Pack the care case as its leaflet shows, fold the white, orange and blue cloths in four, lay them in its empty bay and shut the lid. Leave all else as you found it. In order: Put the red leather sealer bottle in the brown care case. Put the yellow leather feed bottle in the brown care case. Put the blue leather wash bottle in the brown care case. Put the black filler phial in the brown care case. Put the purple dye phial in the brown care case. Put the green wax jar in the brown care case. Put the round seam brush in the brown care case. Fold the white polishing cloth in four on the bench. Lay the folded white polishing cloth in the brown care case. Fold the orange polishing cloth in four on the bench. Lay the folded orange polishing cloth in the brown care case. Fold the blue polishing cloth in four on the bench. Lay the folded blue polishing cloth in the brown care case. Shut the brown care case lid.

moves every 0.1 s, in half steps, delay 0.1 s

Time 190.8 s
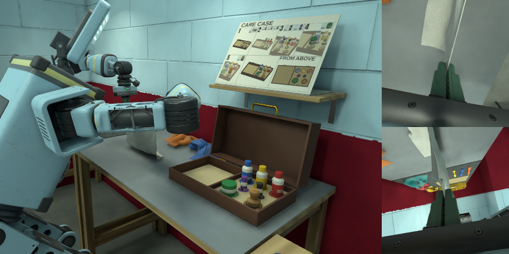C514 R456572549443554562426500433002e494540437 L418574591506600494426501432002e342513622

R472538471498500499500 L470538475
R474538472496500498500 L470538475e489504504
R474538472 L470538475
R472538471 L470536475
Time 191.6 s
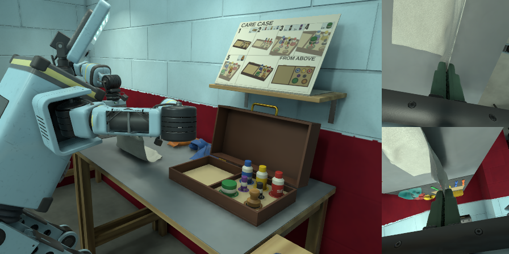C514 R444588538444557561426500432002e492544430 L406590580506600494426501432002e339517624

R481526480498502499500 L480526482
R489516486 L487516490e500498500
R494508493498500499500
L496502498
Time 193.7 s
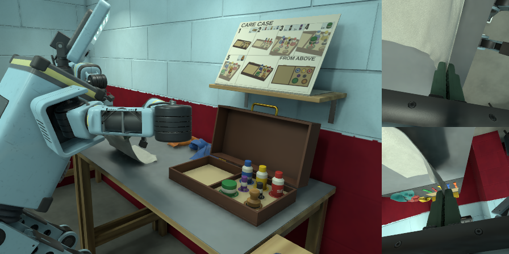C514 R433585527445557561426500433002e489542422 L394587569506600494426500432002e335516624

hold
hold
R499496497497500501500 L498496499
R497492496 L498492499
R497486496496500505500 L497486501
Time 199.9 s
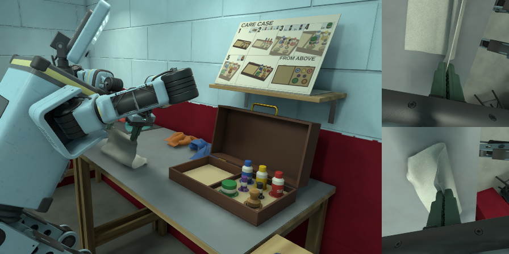C514 R440588533464591519427485433002e492523452 L402588575493598481427482434002e341527627

R515462511521502508500 L513460515508500493500
R514462513521502508500 L512460517508500493500
R514460513521502508500 L512460517508500493500
R515460511521502508500 L512460517508500493500
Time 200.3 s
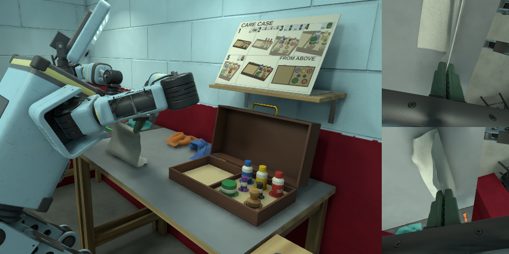C514 R442580536459585533427491432002e492525444 L405580578499599486427490433002e339522626

R516460512523502509500 L512460517508500493500
R515460511523502509500 L511460514508500493500
R513460510520502509500 L509460513508500493500e493476492
R513456510520502509500 L508458511e495476491
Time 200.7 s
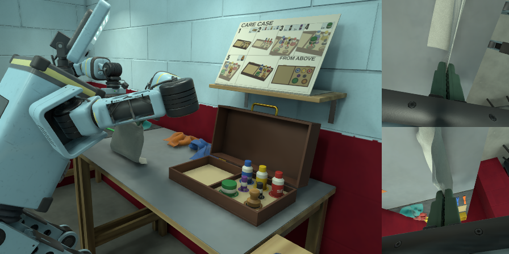C514 R445571539454576547427497432002e492529438 L407571581504600491426497433002e338518625

R512456508519502511500e495510473 L506458510504500497500e497480492
R508456506520502514500e495510473 L506458507e499482493
R505454503520500514500 L504456506e499482493
R505454503517500515500 L503456504e499482493
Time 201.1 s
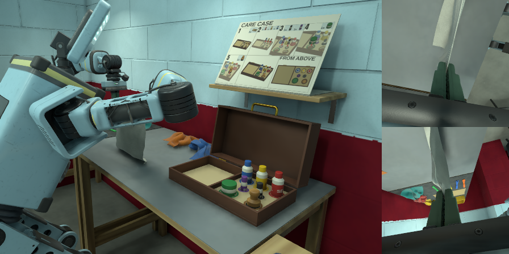C514 R447562540448564557426500433002e491531433 L409562583506600493426500432002e338514623

R505454503517500515500 L503458504e502484492
R505452503517500515500 L503458504e502484492
R505452503517500515500 L505458504e502484492
R505454503517500515500 L503460504e502484492
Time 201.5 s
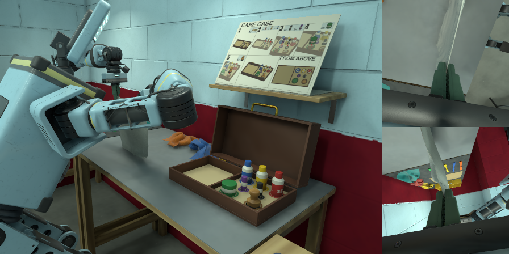C514 R448552541442550564426500433002e491534430 L409553583506600493426500432002e338511621

R506460501515500514500 L503466504e502484492
R504472500511500510500 L501474503
R502484501506500505500 L502486501
hold
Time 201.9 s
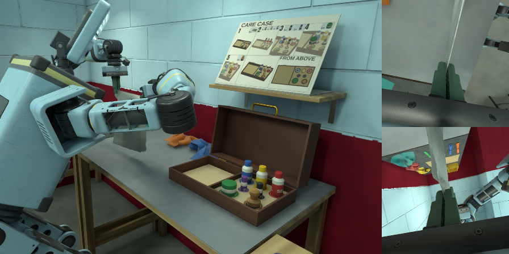C514 R448545542438539568426500433002e491536428 L410546584506600494426500432002e338508620

R503498499 L499498502
hold
hold
L500500500
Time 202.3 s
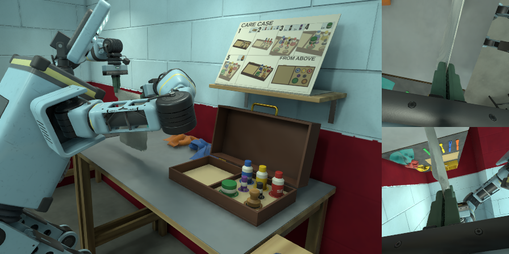C514 R448544542437538568426499433002e491536428 L410546584506600494426500432002e338508620

hold
hold
hold
hold
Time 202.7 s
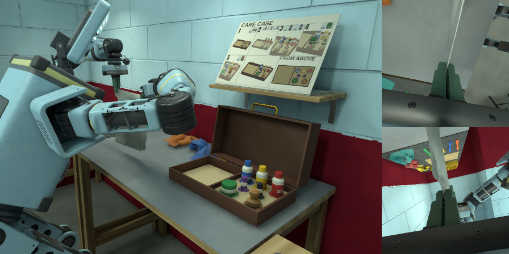C514 R448545542437538568426499433002e491536428 L410546584506600494426500432002e339508620

hold
hold
hold
hold
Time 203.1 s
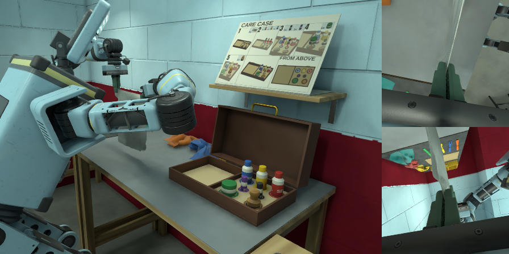C514 R448545542437538568426499433002e491536428 L410546584506600494426500432002e339508620

hold
hold
hold
hold
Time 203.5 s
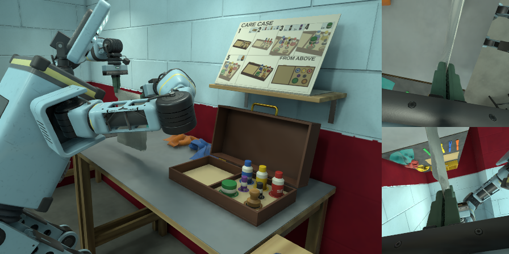C514 R448545542437538568426499433002e491536428 L410546584506600494426500432002e339508620

hold
hold
R501506503 L501506503
R502514505 L502512505
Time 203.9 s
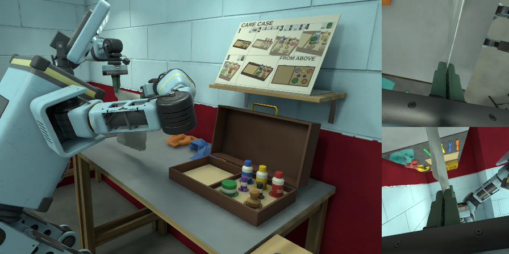C514 R448545542437538568426499433002e491536428 L410546584506600494426500432002e339509620

R506528512499500497500 L504524511
R509536518495502496500 L506532516
R516536523494502495500 L510532520
R522528528494500495500 L516528523
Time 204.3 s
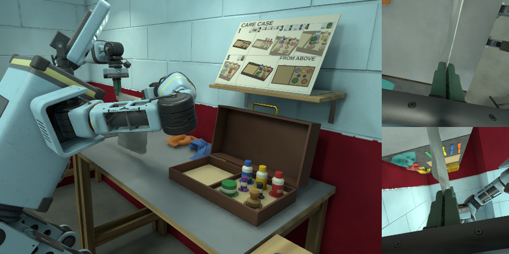C514 R450551545439541568426500433002e492537432 L411552586506600494426500433002e339512622

R529520532493500492500 L522522528
R533516533493500492500 L526516530
R534516536493500492500 L527512531
R534518536490500493500 L527512531
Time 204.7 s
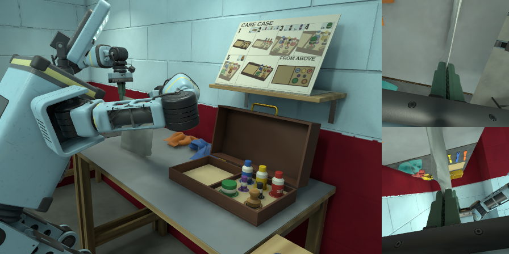C514 R456555552440547565426500433002e494536440 L416556592506600493426500433002e342515622

R533518533491500491500 L527514531e514504498
R530518530491502491500 L527514531
R526522524489502490500 L528516529
R524526520488500488500 L525520527
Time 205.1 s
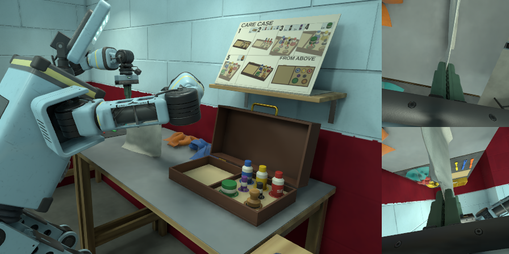C514 R462559559444555562426499433002e495534449 L422559599506600493426500433002e345517622

R520530518488500488500 L524526525
R520530518486500487500 L523530522
R521532517486500487500 L521532521
R521530517486502487500 L521532521
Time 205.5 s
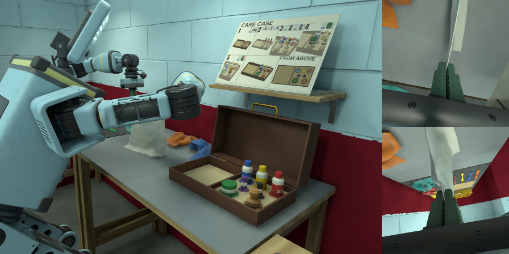C514 R467566563449565556426500432002e494532456 L427565604506600493426500433002e349520623

R521530517486502487500 L521532521
R521530517486500487500e495486533 L520532518
R521532517485500489500e494484537 L521532521
R521530517485500489500 L521532521
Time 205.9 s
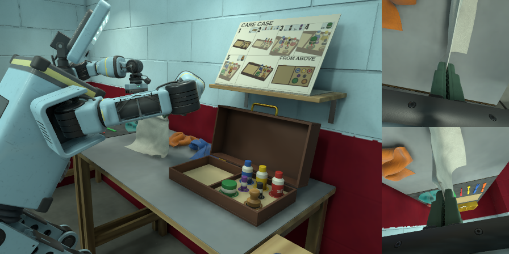C514 R471572567455575549426500433002e493529464 L432572608506600493426500433002e353524623

R521530517486500487500 L521532521
R521530517486500487500 L521532521
R522530515486500487500 L521532521
R522530515486500487500 L521532521
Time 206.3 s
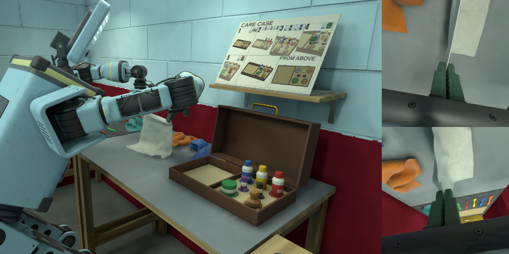C514 R475579571462583541426499433002e492528472 L436579612506600493426500433002e357528623

R522532515486502487500 L521532521
R522532515486502487500 L520532523
R522530515486500487500 L521532521
R522528515487500490500 L519530520
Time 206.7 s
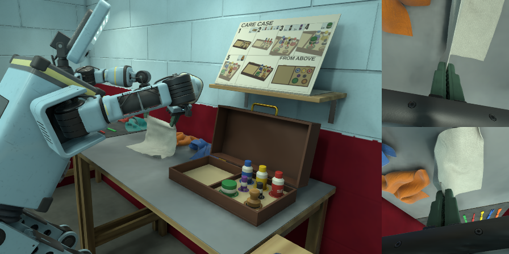C514 R479585575470589533426500433002e489528481 L441586616506600493426500433002e361532622

R517522510491500491500 L512522517
R511514505493500492500 L506512510
L502506505
Le501492498
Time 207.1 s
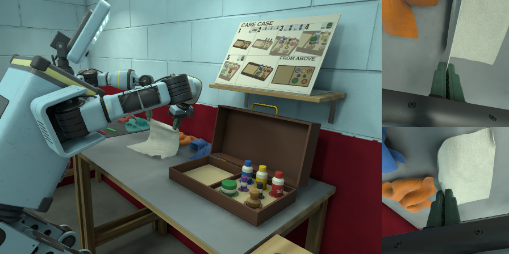C514 R482589577475593528426500433002e487528486 L444590619506600493426500433002e363534621

hold
hold
hold
R501504494501500498500 L496500500503500499500
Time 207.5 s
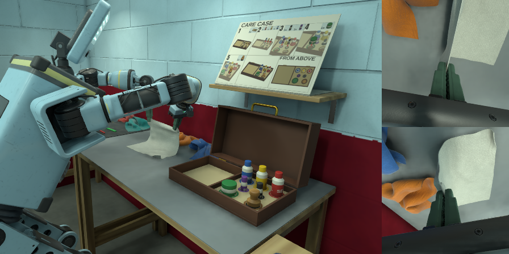C514 R482589577475593528426500433002e487528485 L444590619506600493426500433002e363533621

R498508490504500497500 L493504497504500497500
R493512486506500496500 L489510490504500495500
R490516484509500495500 L485516486508500493500
R487522481510500494500 L479520483509500491500
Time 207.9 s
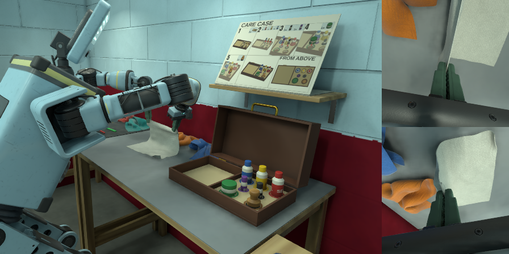C514 R480591575477592532426505433002e489528481 L442592617510599497426505433002e360533623

R486524478512500493500 L479520483510500489500
R486522478512500493500 L480520482510498489500
R486522478512500494500 L481520480509498491500
R486522478512500494500 L480520482509500491500
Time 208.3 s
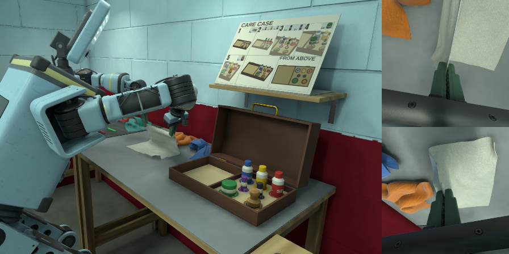C514 R477596571481589540427514433002e491528474 L438597612517598503427515433002e353533625

R485522480512500493500 L480520482509500491500
R485522480512500493500 L480520482510500489500
R485522480510500494500 L480520482510500489500
R485524480511500492500 L482520482509500491500
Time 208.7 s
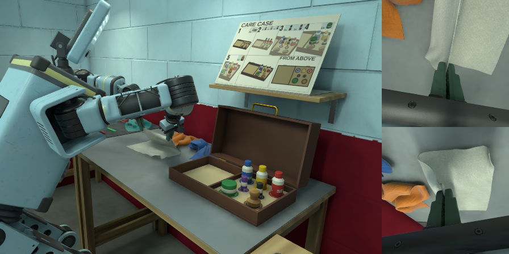C514 R474601567485586548428524435002e492528468 L435601608525596510428525435002e349534627

R485524480511500492500e500488482 L484520483511498492500
R485526480509500491500e500490487 L483522485510498489500
R485526480508500488500e503502484 L481522484510500489500
R483526479508500488500e509522477 L481522484509500491500
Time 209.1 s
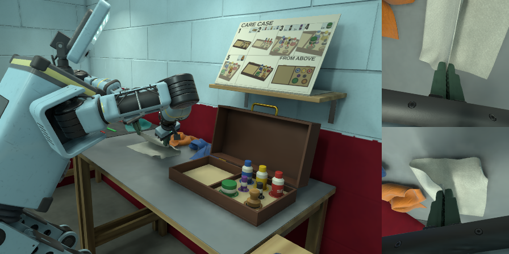C514 R471606564491583555430534437002e493528465 L431606605532593516430534437002e346536628

R483528479509500491500e512544475 L484522483509498491500
R483526479509500491500e517572464 L484520483509498491500
R483524479510500489500e514602456 L481522484509500491500
R484520477509502491500e508604455 L480522482509500491500e494510499
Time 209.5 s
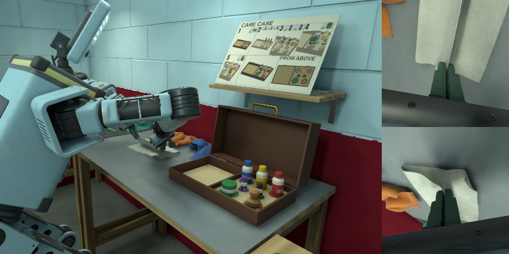C514 R467611560496580560433543439002e496542459 L428611601538590522433543440002e344539628

R483518474506502492500e501592456 L478520481508500493500
R482514474506502492500e495576464 L479518479505498494500
R480514473505502494500e493568463 L478518481504498495500
R485508480503500495500e494544475 L482512487504500497500
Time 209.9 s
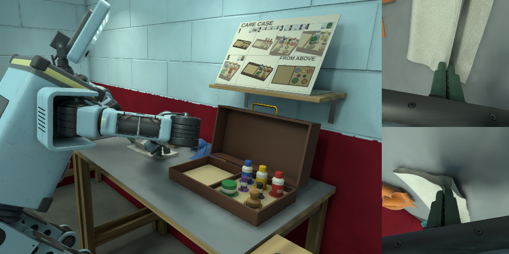C514 R463615555500577564435549442002e495559451 L424615597542587526435549441002e344541629

R492504485502500496500e494526484 L488508492
Re498512490 L493504497501498498500
hold
hold
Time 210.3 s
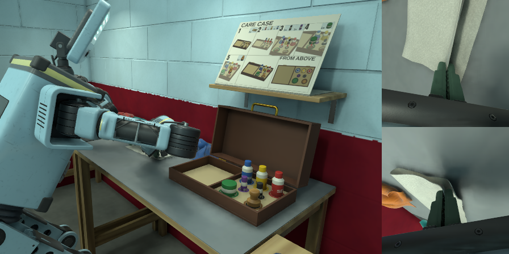C514 R461615554501576565436550442002e495563449 L423616595543586526436550442002e344543629

hold
R495500491 L495498497503500499500
R492500485502502496500e495520482 L494498495
R493498483503502495500e493524481 L491498491504498497500
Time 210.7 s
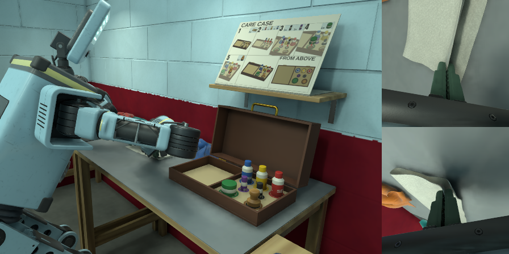C514 R460615553502576565436551442002e494564448 L422616595544586527436551442002e344542629

R493498483503500495500e493522481 L493498492504498497500
L493500497
L496500500
R502500496
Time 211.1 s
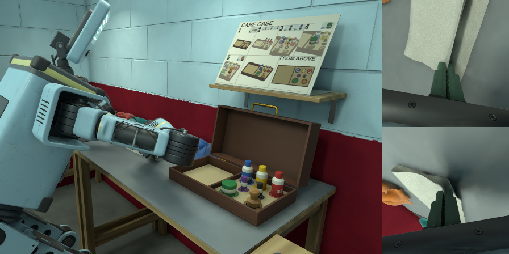C514 R459615551503575566437553443002e493567446 L422615593545585528437553443002e345543629

hold
R502500496500502500512 L497500501503500499512
hold
R499498497500500500500 L498498499500500500500
hold
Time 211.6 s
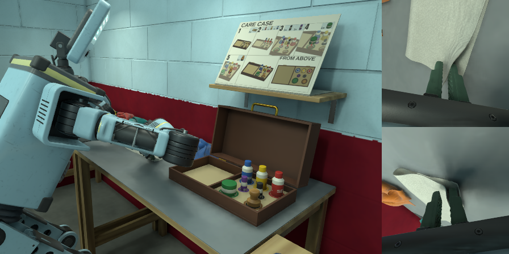C514 R459615550503575566437553443014e493567446 L421616594545584529437553444014e344543629

hold
hold
R498492495 L497494496
R498482486500500500503e497502483 L492486494
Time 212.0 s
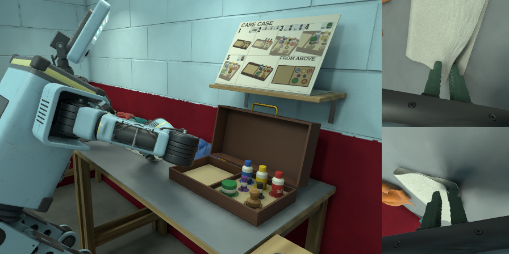C514 R459614550503575566437553443014e493567445 L421615593545584529437553443014e344543629

R499470475e493508472 L484470492
R499460471497500501500e494502475 L477458491500498500504
R501462480488502501500e502492501 L475454497496500505500
R504468495479504503506e510480531 L475454506489500508505
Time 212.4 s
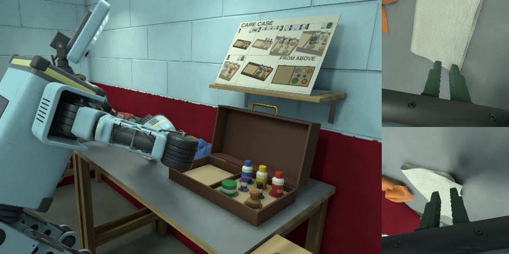C514 R459607545504577564436551442017e493567441 L417607592544585528437552443018e340538629

R503472508474504503500e513474551 L474456517485500513500
R503472512472504502503e513470561 L474458521484502515500
R504474511474506503500 L476456522482502514500
R504474511473506505503 L475456524482500514504
